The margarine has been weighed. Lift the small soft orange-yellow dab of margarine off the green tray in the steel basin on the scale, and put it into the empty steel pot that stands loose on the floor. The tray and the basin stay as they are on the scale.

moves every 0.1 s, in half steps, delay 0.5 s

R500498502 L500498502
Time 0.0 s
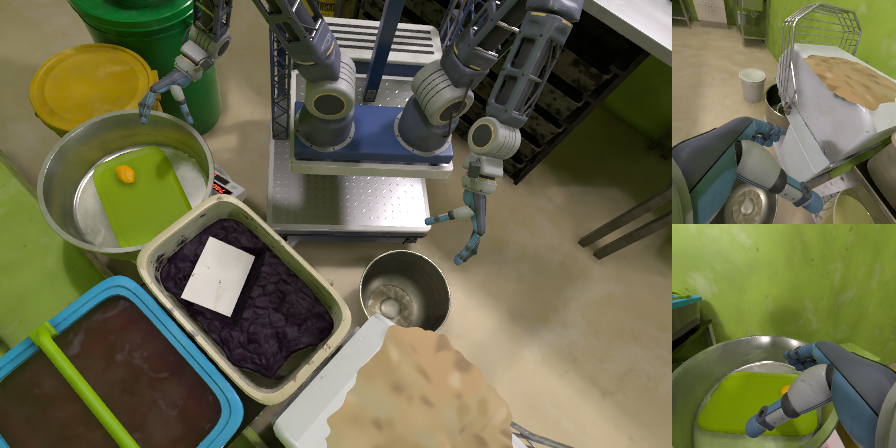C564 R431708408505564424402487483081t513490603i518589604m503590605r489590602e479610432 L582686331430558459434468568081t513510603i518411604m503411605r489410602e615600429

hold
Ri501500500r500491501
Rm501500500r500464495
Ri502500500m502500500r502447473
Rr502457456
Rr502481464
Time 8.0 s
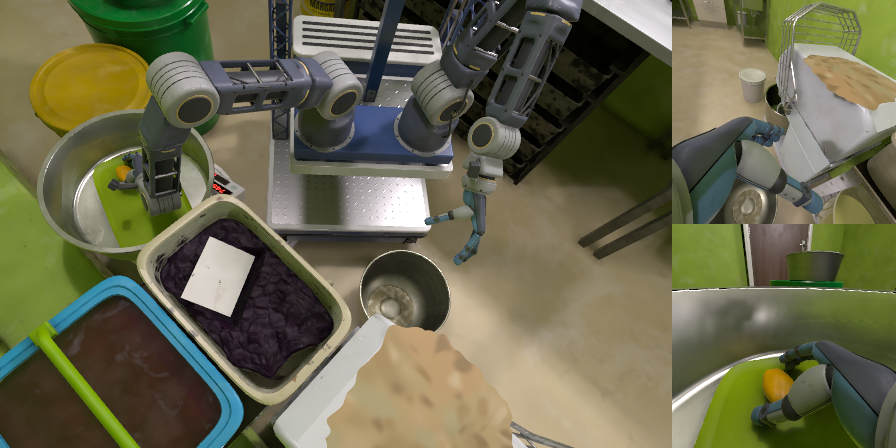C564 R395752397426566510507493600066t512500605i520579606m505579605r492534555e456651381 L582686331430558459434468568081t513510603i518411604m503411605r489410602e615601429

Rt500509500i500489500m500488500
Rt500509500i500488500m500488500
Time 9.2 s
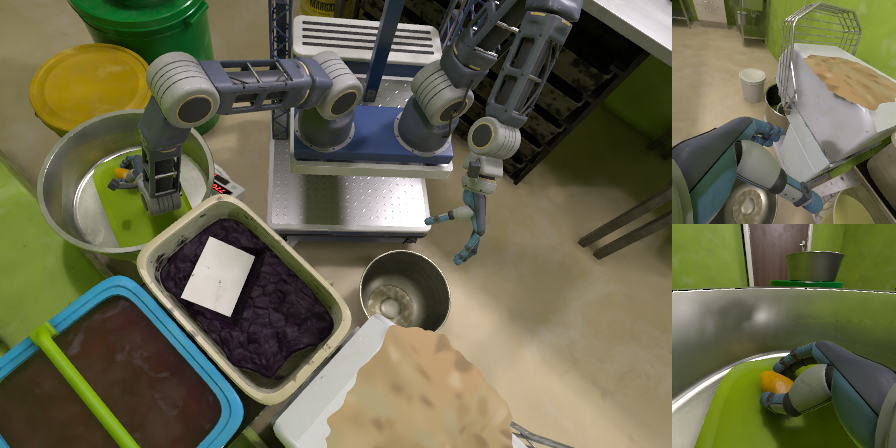C564 R395752397426566510507493600026t513518605i520556605m506557606r492534555e456651381 L582686331430558459434468568081t513510603i518411604m503411605r489410602e615600429

R512446504496498502500t500509498r500500498
R516438507494496500500i499496499r500500498
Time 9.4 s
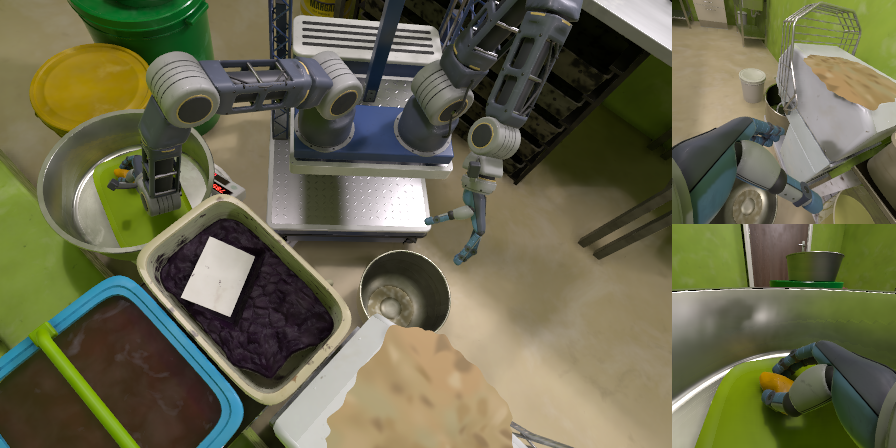C564 R395752396426566510507493600021t513521604i520553605m506555605r492534553e456650381 L582686331430558459434468568081t513510603i518411604m503411605r489410602e615600429

R518442505494494500500i499496499m500495498r500501498
R518448507494494500500m499495499r500501498
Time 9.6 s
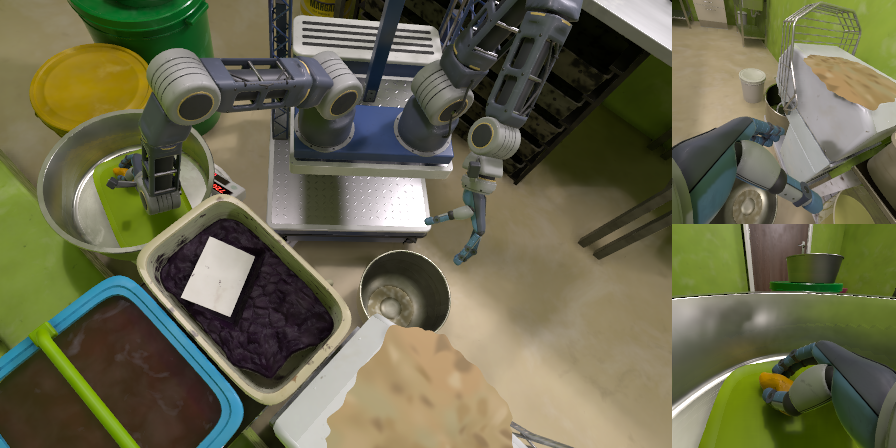C564 R395750396426566510507493600019t513522604i520553605m505554605r492534553e457649382 L582686331430558459434468568081t513510603i518411604m503411605r489410602e615601429

R516456505496496500500t500507499r500501498
R514464505496496500500t500506499i500497499
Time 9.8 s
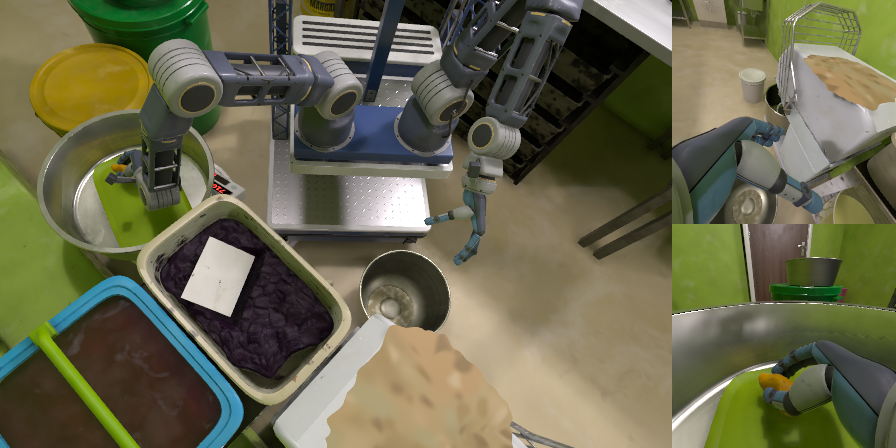C564 R396745397425566509507494600017t513523603i520551605m505553605r492534551e458645383 L582686331430558459434468568081t513510603i518411604m503411605r489410602e615600429

R510480502t500504500i500498500m500497499r500501499
R504492504t500503500r500501500
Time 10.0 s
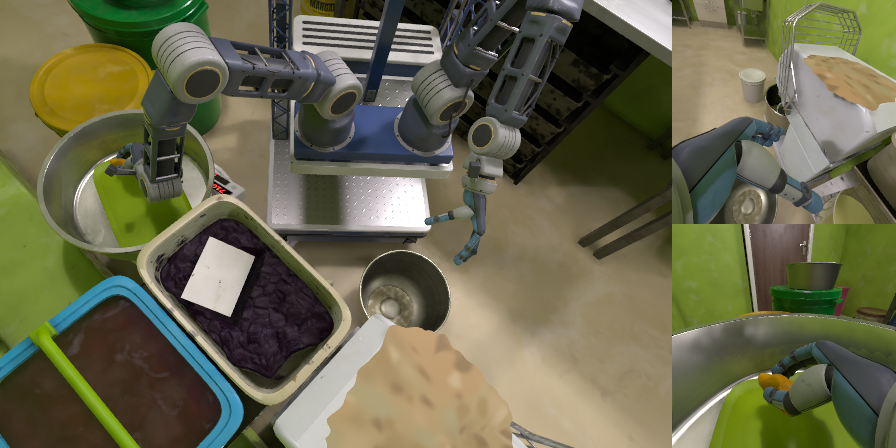C564 R398738397425566506505497600015t513524603i520551605m506552605r492534550e461639386 L582686331430558459434468568081t513510603i518411604m503411605r489410602e615600429

Rt500502500r500500502
Rm500498500r500499503
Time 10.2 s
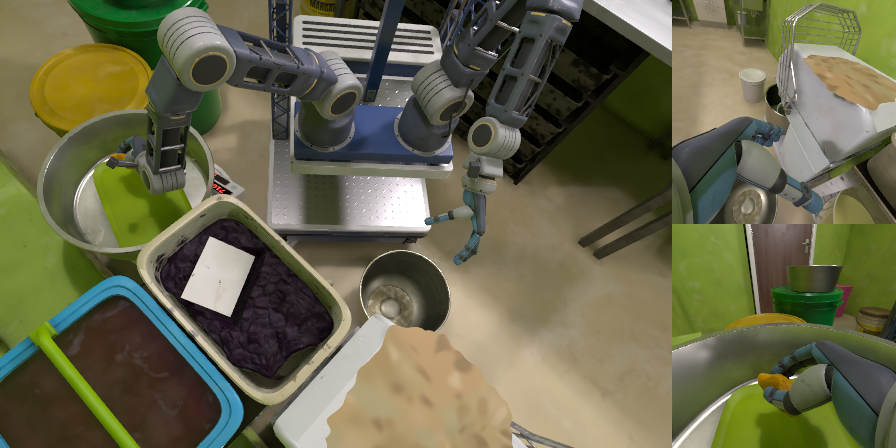C564 R400733398425566503503499600015t513524603i520551605m505552605r492535548e464633388 L582686331430558459434468568081t513510603i518411604m503411605r489410602e615600429

R500496498t500502500i500499500r500499503
R506482488498492500500r500499503
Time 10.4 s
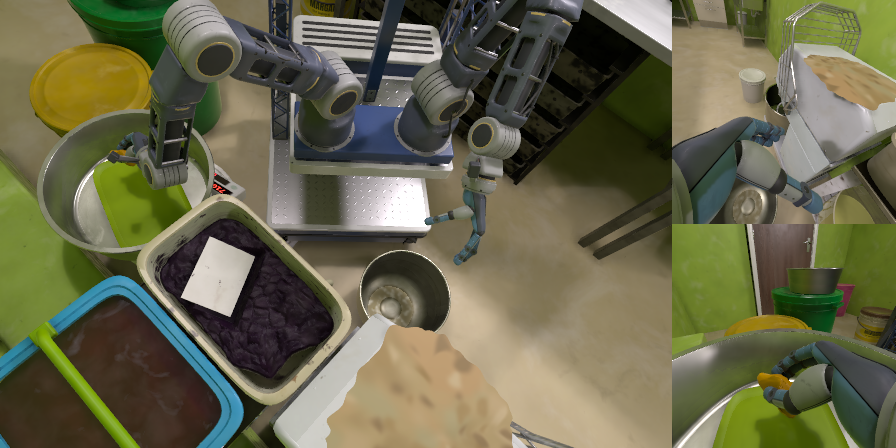C564 R401730398425566501501500600014t513524604i520550605m505551605r492535547e467629390 L582686331430558459434468568081t513510603i518411604m503411605r489410602e615600429

R515464477498482500500r500499503
R521448467496476498500
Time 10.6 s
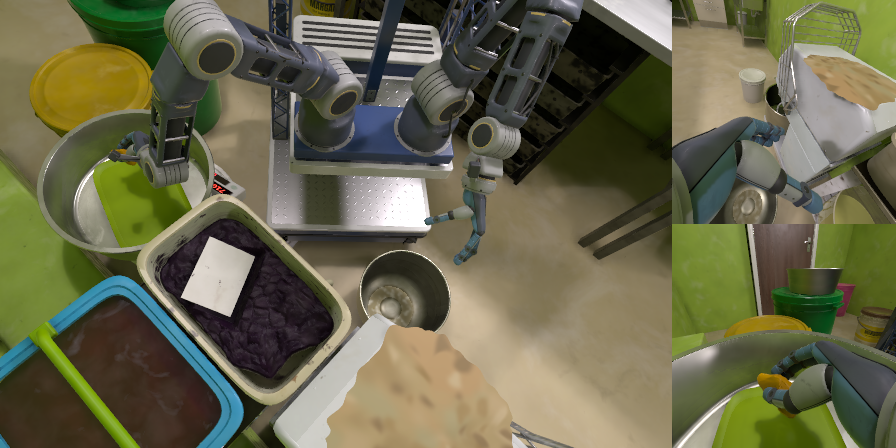C564 R401730398425566501501500600015t513523604i520550605m505551605r492536547e467628390 L582686331430558459434468568081t513510603i518411604m503411605r489410602e615600429

R526438459496470498500r500500502
R532430453496466500500
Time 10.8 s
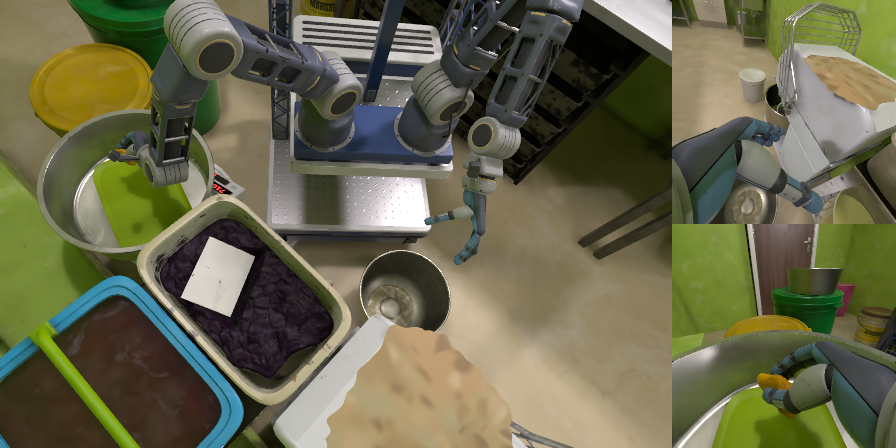C564 R401730398425566501501500600016t513523605i520550605m505551605r492535550e467628390 L582686331430558459434468568081t513510603i518411604m503411605r489410602e615600429

R538426447494464500500
R544424446494462500500r500500501
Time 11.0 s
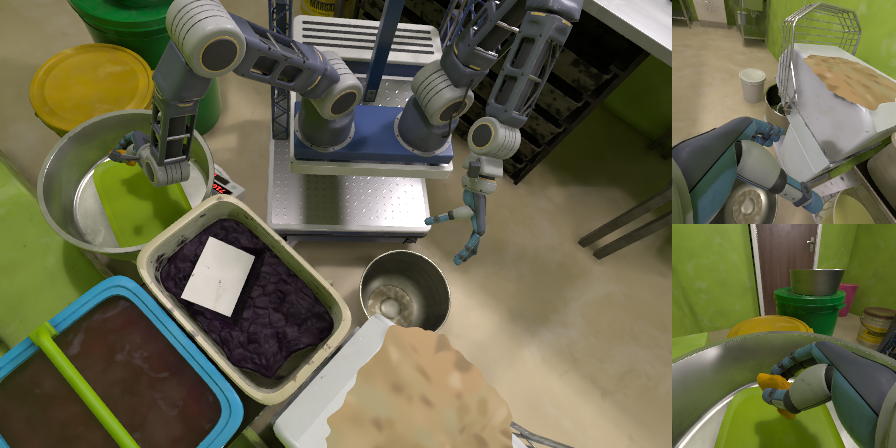C564 R402727396425566498497500600016t513522605i520550605m505551606r492534551e468627390 L582686331430558459434468568081t513510603i518411604m503411605r489410602e615600429

R548424446494462502500
R552424446494462502500
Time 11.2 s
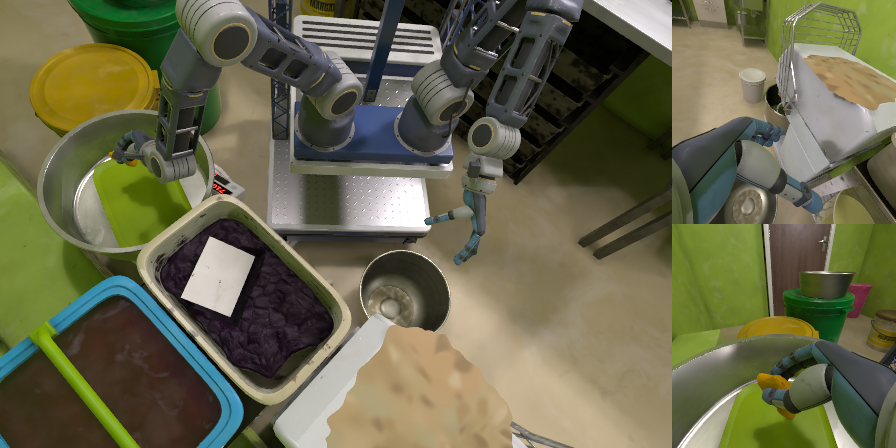C564 R405722392426567490488502599016t513522605i520550605m505551606r492534553e473622392 L582686331430558459434468568081t513510603i518411604m503411605r489410602e615600429

R556424446496462502500t500502500
R562426446496462502500
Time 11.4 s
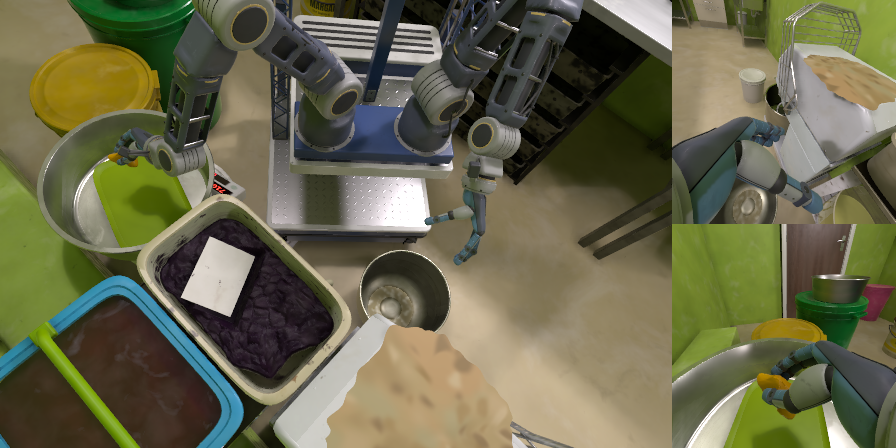C564 R408714386428566479475503597016t513522605i520550605m505551606r492534554e480616395 L582686331430558459434468568081t513510603i518411604m503411605r489410602e615600429

R566430447494464502500
R570434449494466502500m500497499
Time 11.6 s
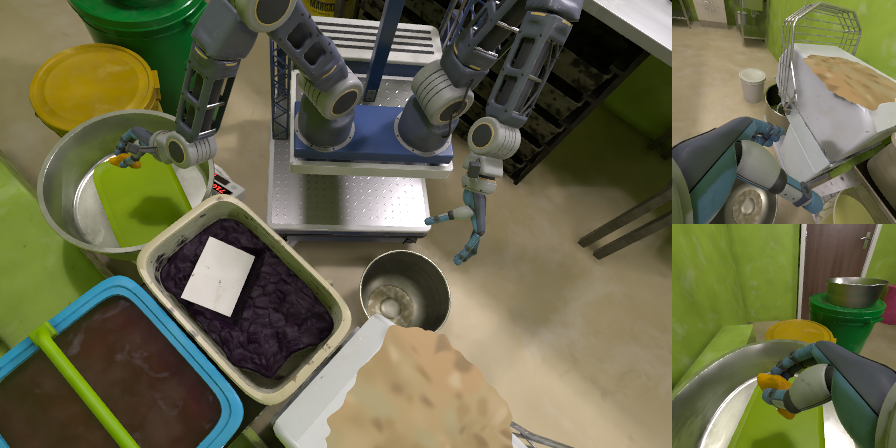C564 R412708381431566471465505593016t513522605i520550605m505551606r492534554e488610399 L582686331430558459434468568081t513510603i518411604m503411605r489410602e615600429

R574438451494468502500i500499500
R578442453494470504500
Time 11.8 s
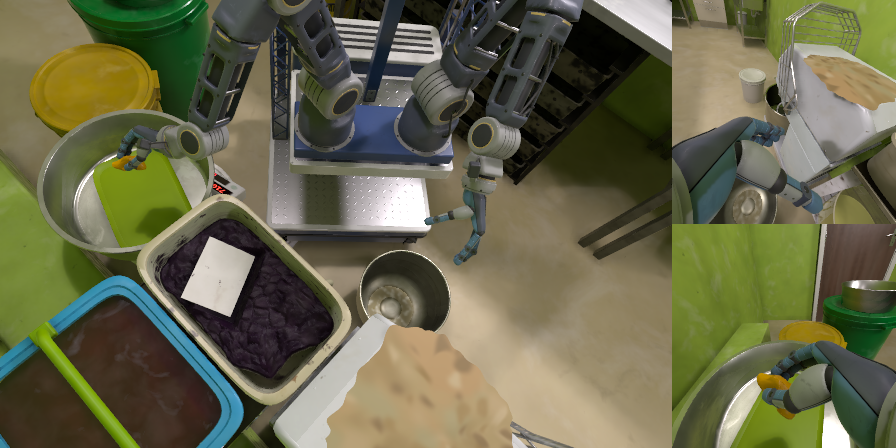C564 R419698373437564457449507586016t513522605i520550605m505551606r492534554e497605404 L582686331430558459434468568081t513510603i518411604m503411605r489410602e615600429

R580444453494470504500
R586450453494470502500t500503499i500499500
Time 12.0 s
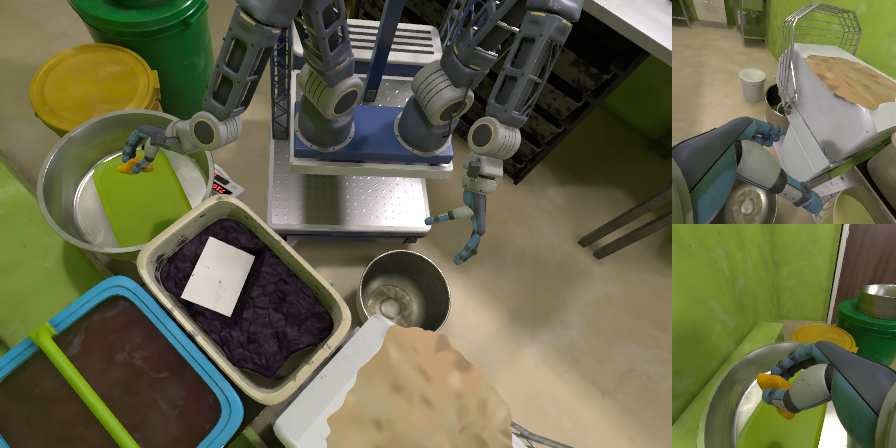C564 R424692368441564450440507580016t513522605i520550605m505551606r492534554e505601409 L582686331430558459434468568081t513510603i518411604m503411605r489410602e615600429

R588454455494472502500
R592458458496472502500e550504540
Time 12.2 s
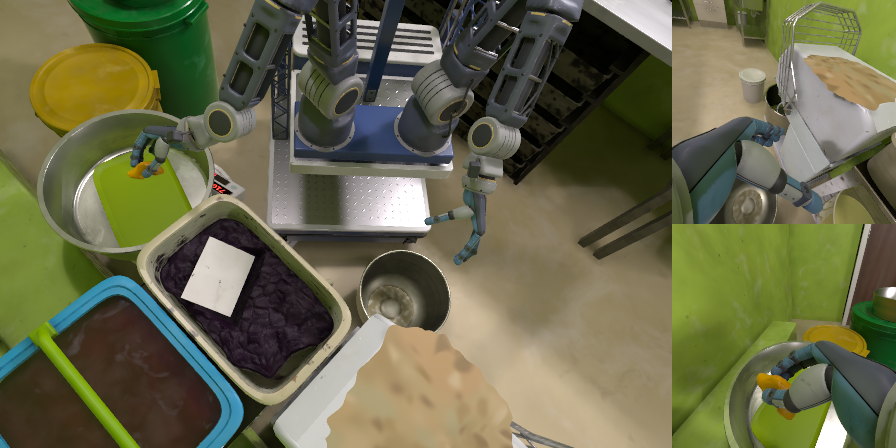C564 R434684361449562440428508569016t513522605i520550605m505551606r492534554e513599415 L582686331430558459434468568081t513510603i518411604m503411605r489410602e615600429

R596464458496474502500e547506538
R598472462496474502500
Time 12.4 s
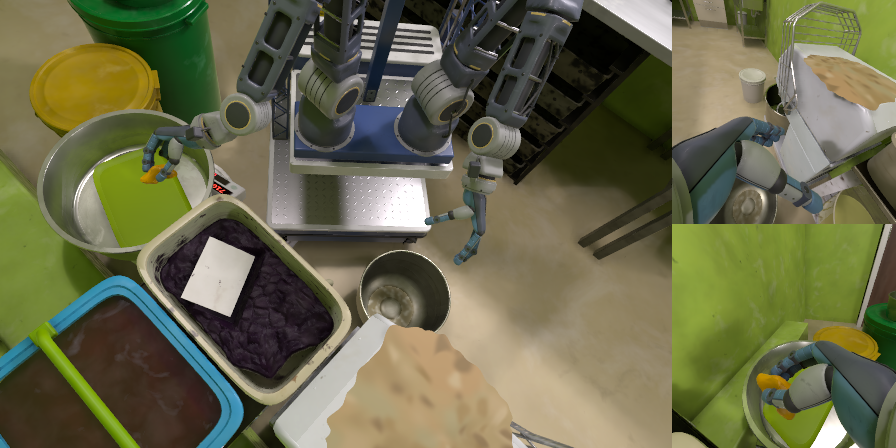C564 R443678355455560433421509561016t513522605i520550605m505551606r492534554e521598420 L582686331430558459434468568081t513510603i518411604m503411605r489410602e615600429

R600478462498474500500
R602484464498474500500
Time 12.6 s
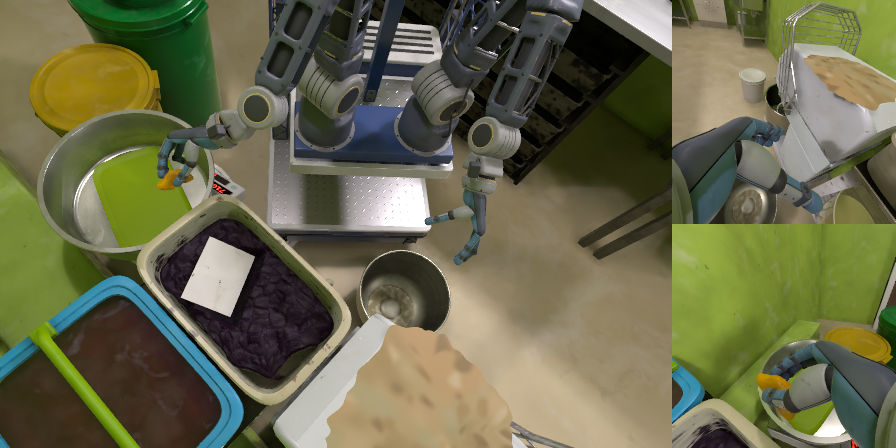C564 R452673350462558428415509552016t513522605i520550606m505551606r492534554e527597425 L582686331430558459434468568081t513510603i518411604m503411605r489410602e615600429

R603492466498474498500
R603502470500476498500
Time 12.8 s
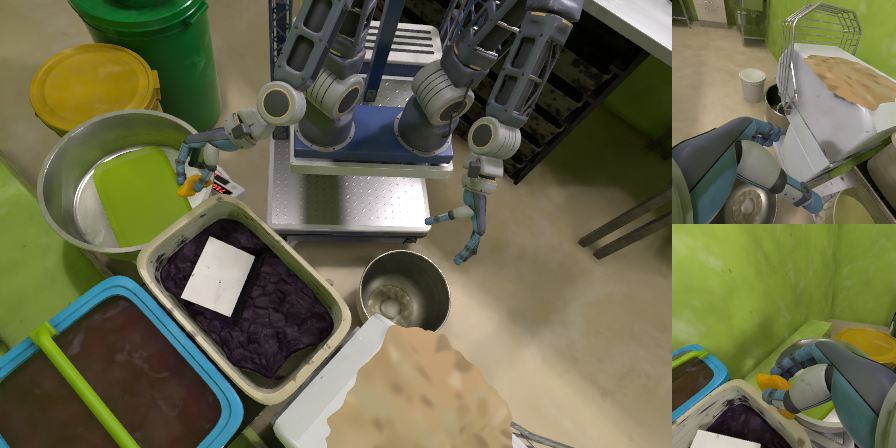C564 R462668345469557423410509543016t513522605i520549606m505551606r492534554e532598430 L583686331430558459434468568081t513510603i518411604m503411605r489410602e615600429

R603508470502476496500
R603518472504474494500
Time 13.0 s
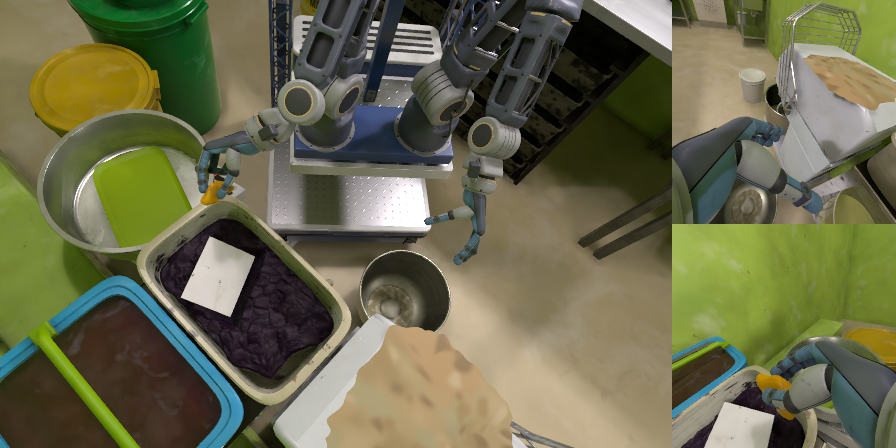C564 R473666341476555420406509534016t513522605i520549606m505551606r492534554e536599434 L582686331430558459434468568081t513510603i518411604m503411605r489410602e615600429

R601526474504472492500
R597536476506472492500
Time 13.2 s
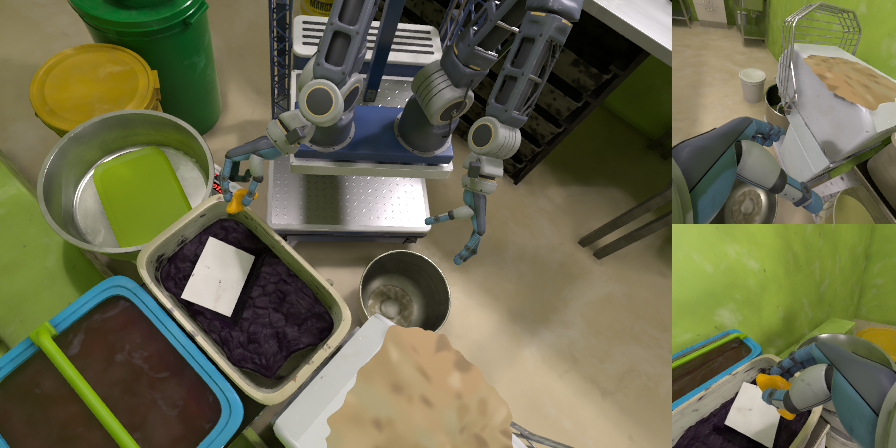C564 R485664336484555418404509525016t513522605i520549606m505551606r492534554e538599437 L582686331430558459434468568081t513510603i518411604m503411605r489410602e615600429

R595546480508472490500
R591554482510472488500
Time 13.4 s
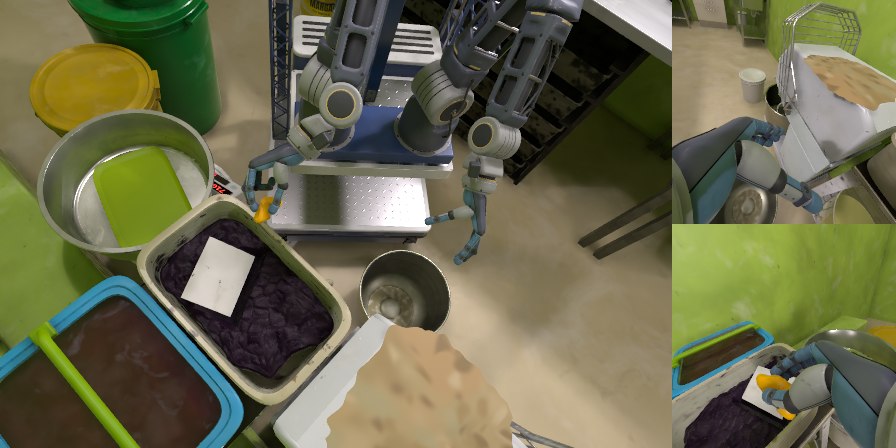C564 R496665333492555417402510517016t513522605i520549606m505551606r492534554e538599438 L582686331430558459434468568081t513510603i518411604m503411605r489410602e615600429

R587562483513470486500
R581568485515470487500
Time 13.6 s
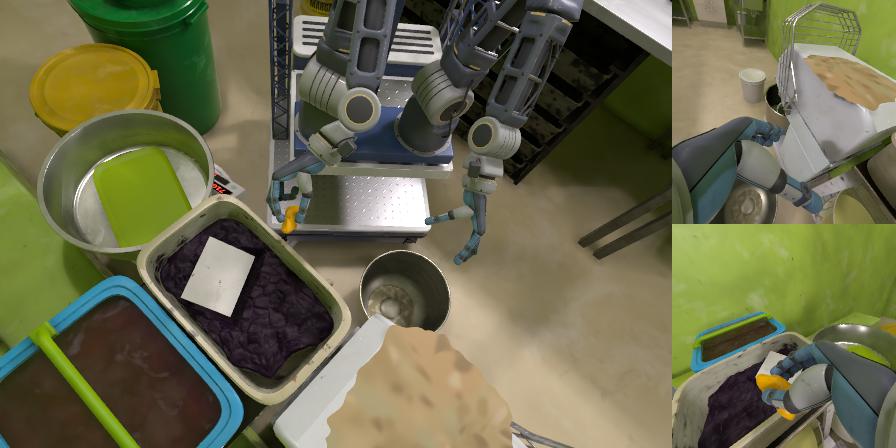C564 R504667331498556417401511510016t513522605i520549606m505551606r492534554e537599438 L582686331430558459434468568081t513510603i518411604m503411605r489410602e615600429

R577574487517470487500
R571580489517470487500
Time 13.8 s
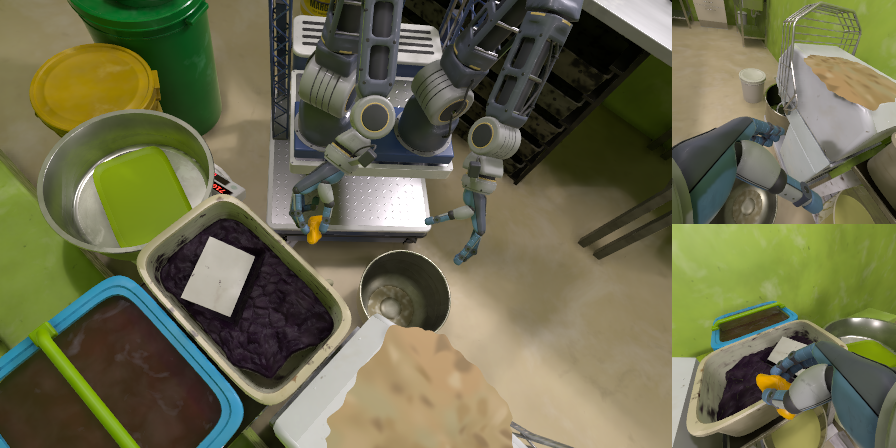C564 R518672327511559420401515498016t513522605i520549606m505551606r492534554e536599436 L583686331430558459434468568081t513510603i518411604m503411605r489410602e615600429

R566584491517470487500
R564586493516470489500e458524390
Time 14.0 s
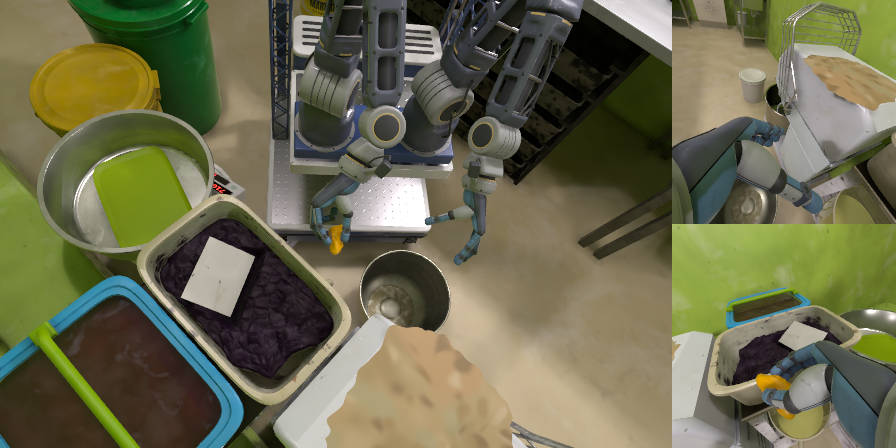C564 R528678325522561424403519488016t513522605i520549606m505551606r492534554e533598431 L583686331430558459434468568081t513510603i518411604m503411605r489410602e615600429

R562588494516468489500
R556592494514470491500
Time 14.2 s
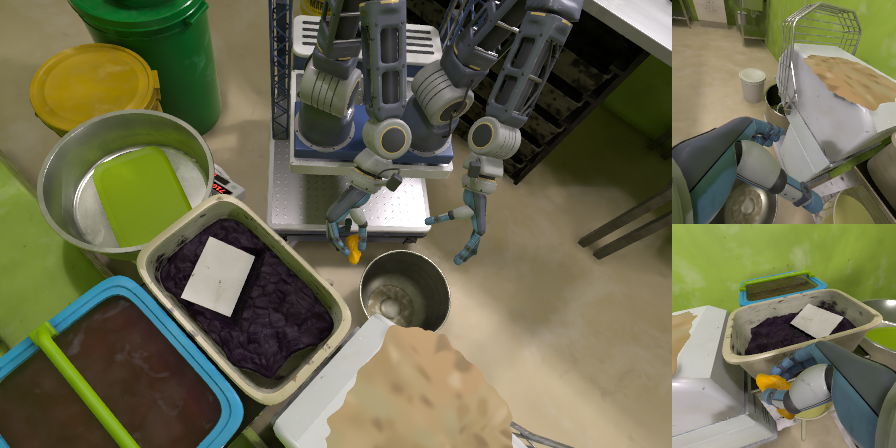C564 R537686324533564430406525479016t513522605i520549606m505551606r492534554e530598424 L583686331430558459434468568081t513510603i518411604m503411605r489410602e615600429

R556594496514470493500
R552596498512470492500
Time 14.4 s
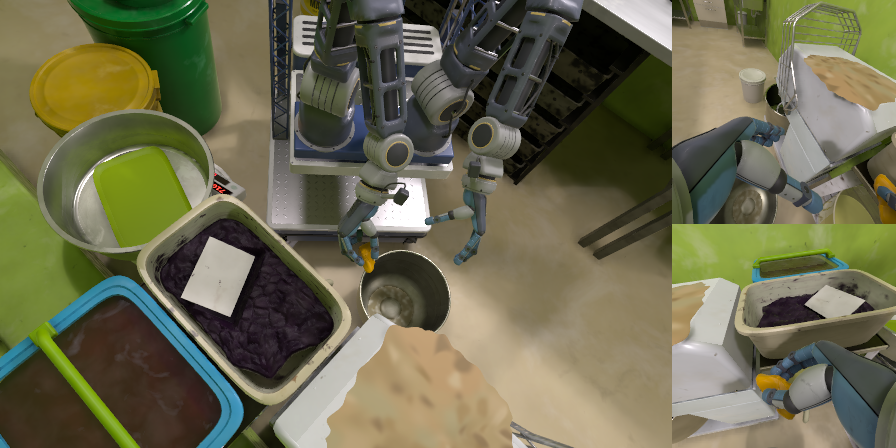C564 R545695323543566439410531470016t513522605i520549606m505551606r492534554e527598414 L583686331430558459434468568081t513510603i518411604m503411605r489410602e615600429

R550596500512470494500
R548596502510472496500
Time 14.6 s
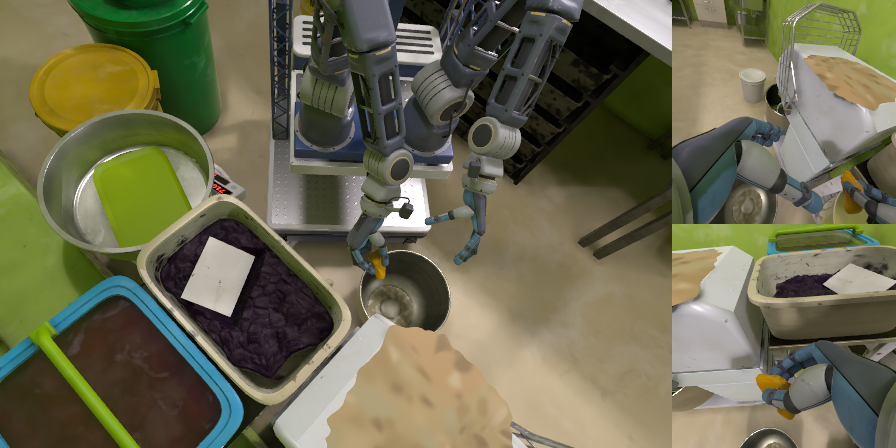C564 R552705322552568448415537462016t513522605i520549606m505551606r492534554e523601403 L583686331430558459434468568081t513510603i518411604m503411605r489410602e615600429

R548598504508472498500e488596401
R546600504506472500500e494602410
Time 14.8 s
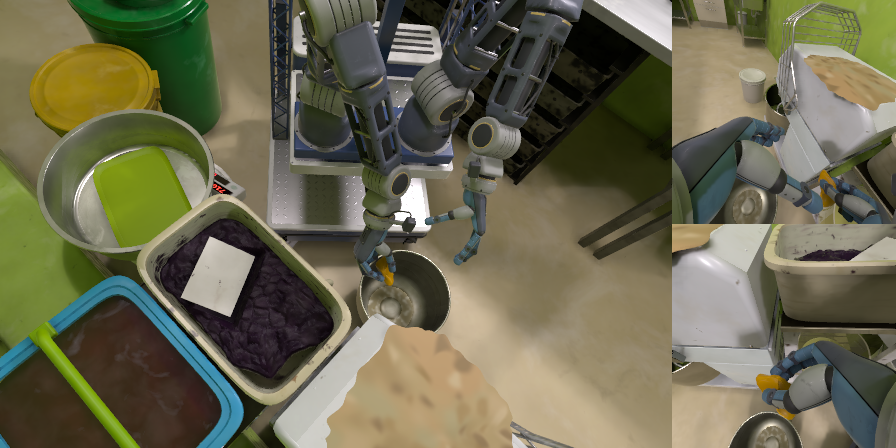C564 R559715322560569458421542455016t513522605i520549606m505551606r492534554e518606390 L583686331430558459434468568081t513510603i518411604m503411605r489410602e615600429

R546600506504470502500
R544600506502470504500
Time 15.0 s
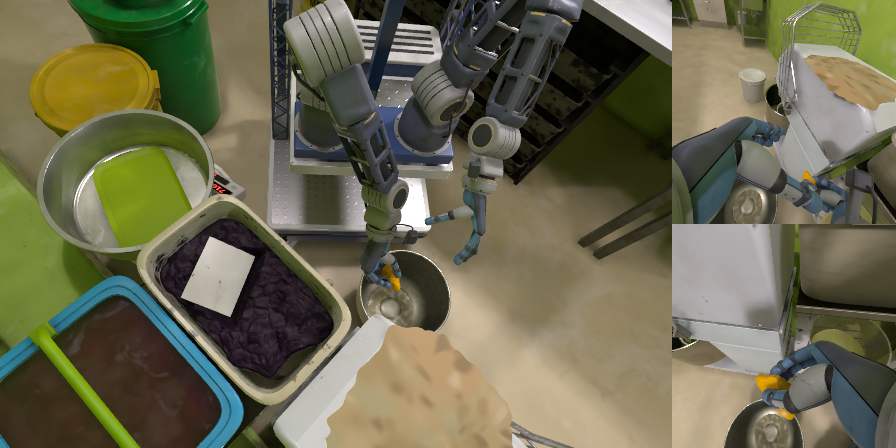C564 R564726322565569469427546449016t513522605i520549606m505551606r492534554e515613377 L582686331430558459434468568081t513510603i518411604m503411605r489410602e615600429

R542600508500472504500
R542602510498472506500
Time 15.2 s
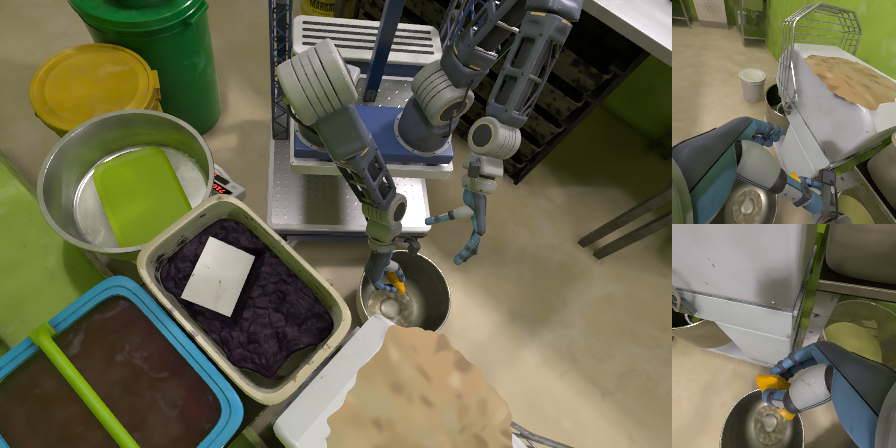C564 R570736322569569478433549444016t513522605i520549606m505551606r492534554e513622366 L583686331430558459434468568081t513510603i518411604m503411605r489410602e615600429

R542602512496472508500
R542600512492470512500
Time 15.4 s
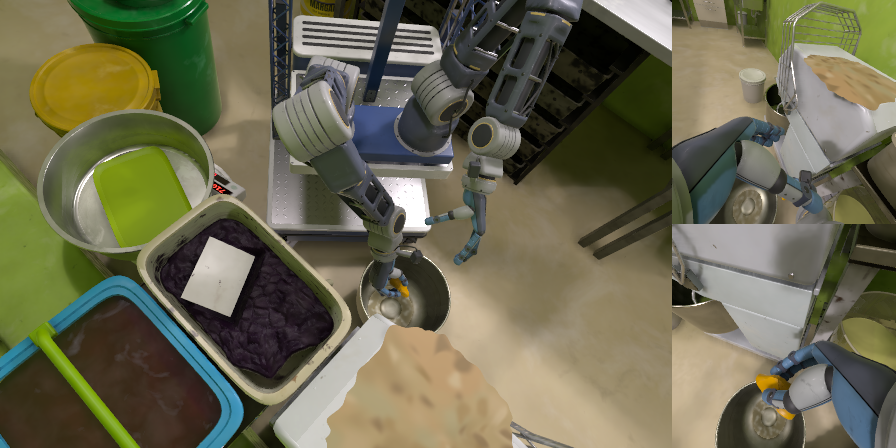C564 R575747323570570488440550438016t513522605i520549606m505551606r492534554e512633356 L583686331430558459434468568081t513510603i518411604m503411605r489410602e615600429

R541600514490470512500e551596474
R539600516485470513500e557600482
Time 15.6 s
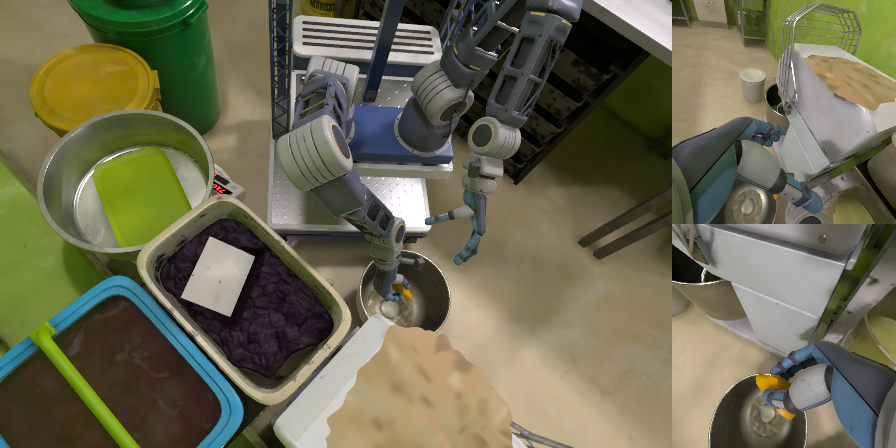C564 R580758323570571496446549432016t513522605i520549606m505551606r492534554e514643348 L583686331430558459434468568081t513510603i518411604m503411605r489410602e615601429

R537598516483472513500e562596490
R535586515481474513500e564584499
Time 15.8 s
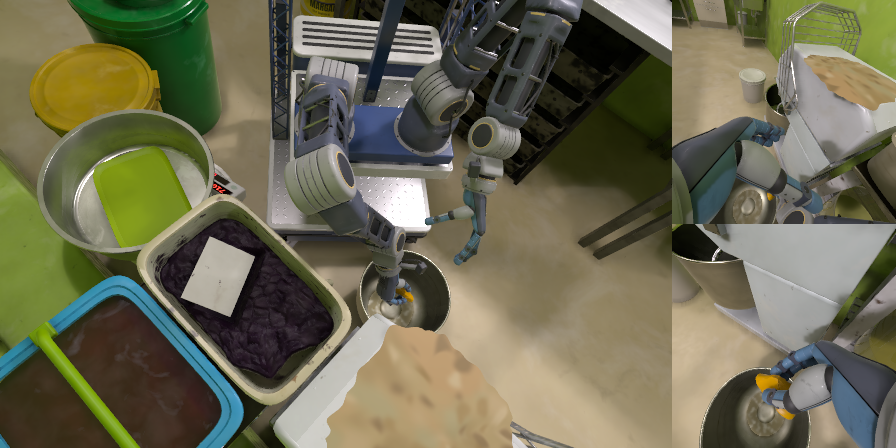C564 R584770325569573503453547426016t513522605i520549606m505551606r492534554e518654343 L583686331430558459434468568081t513510603i518411604m503411605r489410602e615601429

R531574515481478513500e560572502
R526564513483480513500
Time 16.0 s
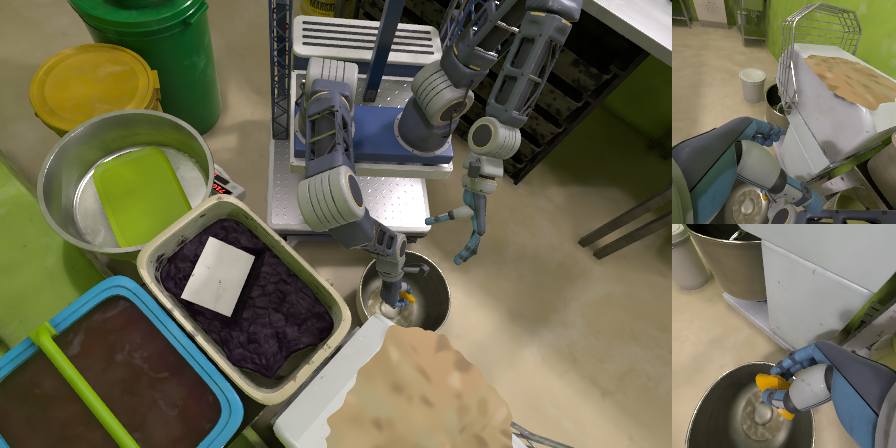C564 R588781326565576508459543419016t513522605i520549606m505551606r492534554e523664339 L583686331430558459434468568081t513510603i518411604m503411605r489410602e615601429

R522554511486482511500
R518544509486486507500
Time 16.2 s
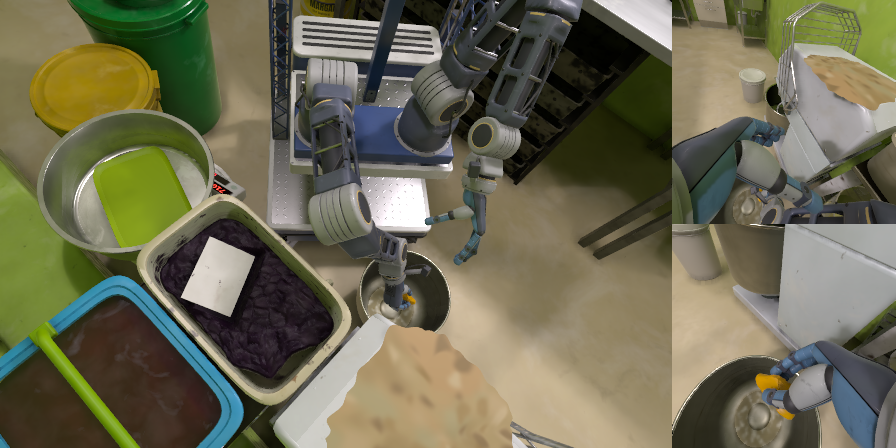C564 R592792328560579510467537413016t513522605i520549606m505551606r492534554e529675337 L583686331430558459434468568081t513510603i518411604m503411605r489410602e615601429

R516532509488490506500
R508518506494494504500
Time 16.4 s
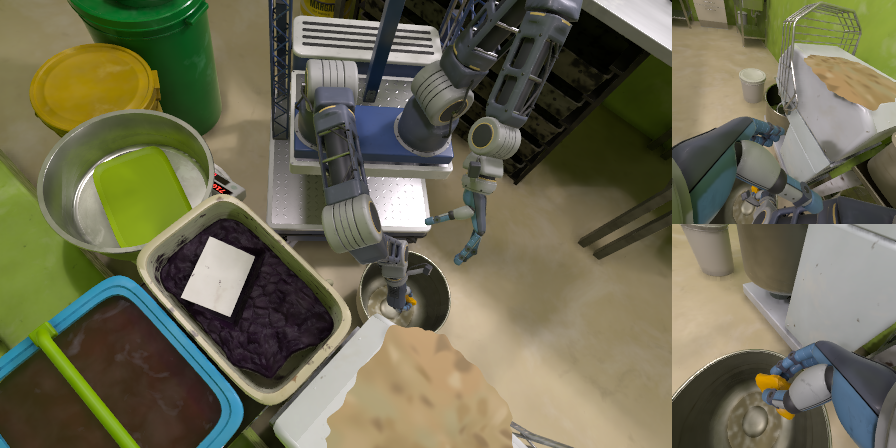C564 R596801329555583511473529408016t513522605i520549606m505551606r492534554e536684337 L583686331430558459434468568081t513510603i518411604m503411605r489410602e615601429

R502504502498498502500
hold
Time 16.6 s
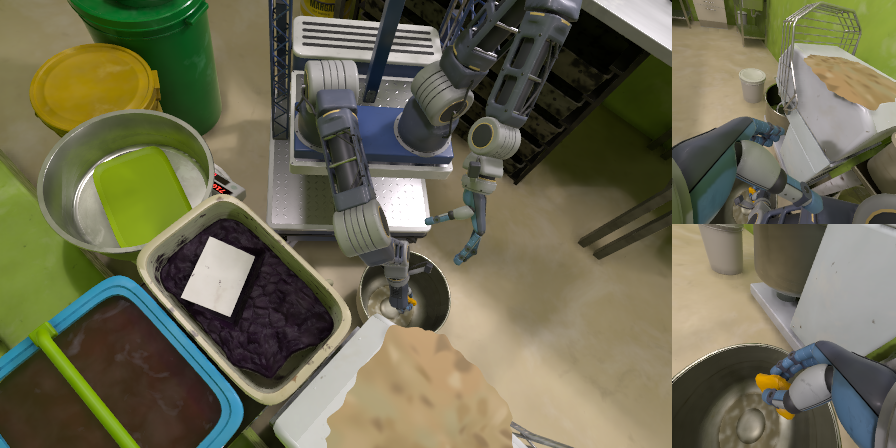C564 R598808330550586509479523405016t513522605i520549606m505551606r492534554e542690337 L582686331430558459434468568081t513510603i518411604m503411605r489410602e615601430

hold
hold
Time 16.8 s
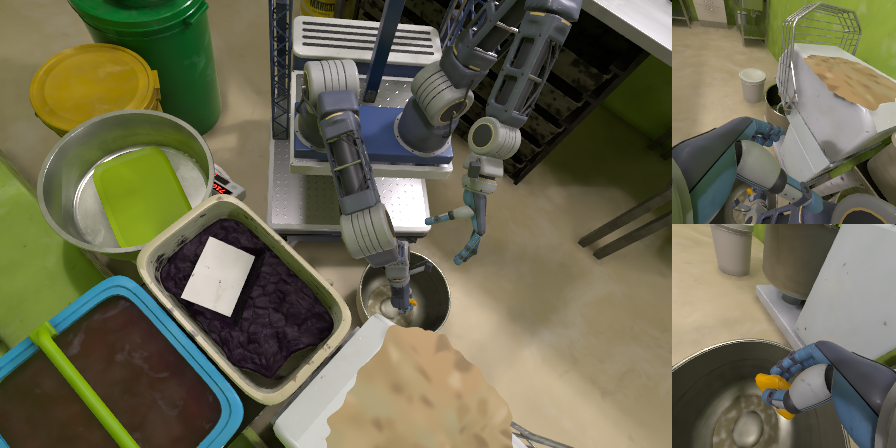C564 R600813331548588508483517403016t513522605i520549606m505551606r492534554e546695339 L583686331430558459434468568081t513510603i518411604m503411605r489410602e615601430

L500500502
R500508500 L500508502
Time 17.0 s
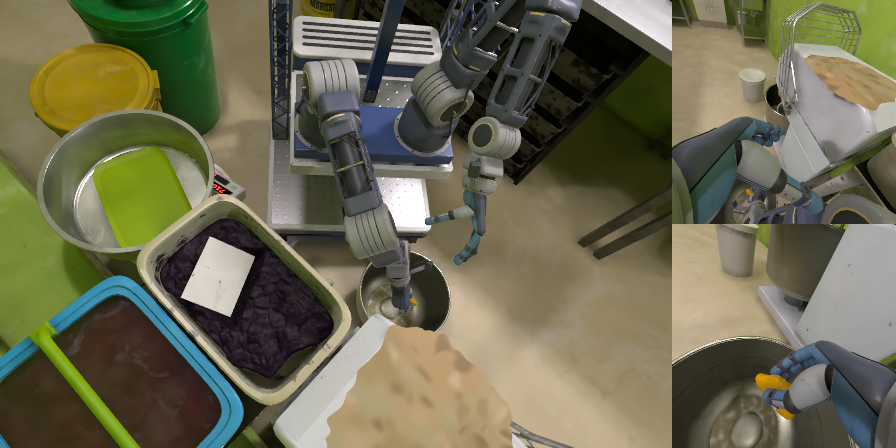C564 R601814332546588507485516402016t513522605i520549606m505551606r492534554e548698339 L583686331430558459434468568081t513510603i518411604m503411605r489410602e615601430

R500522500e498526500 L500522502e504518492
R500538502e498542500 L498538502e502536494
R500550502e500552500 L500550500e504546492
R500546500e502548502 L500548500e502544492
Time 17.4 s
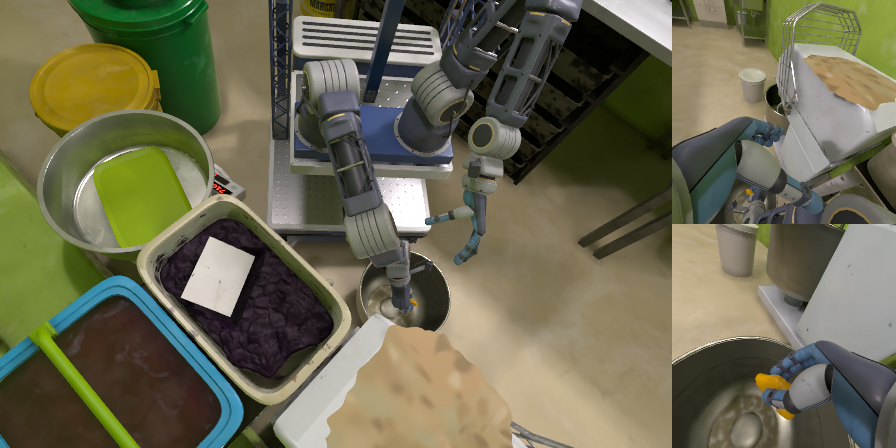C564 R601814332546588507485516402016t513522605i520549606m505551606r492534554e548698339 L583686331430558459434468568081t513510603i518411604m503411605r489410602e615601430

R500542500e500544500 L500542502e500542498
R500538500e500540500 L500538502e498542502
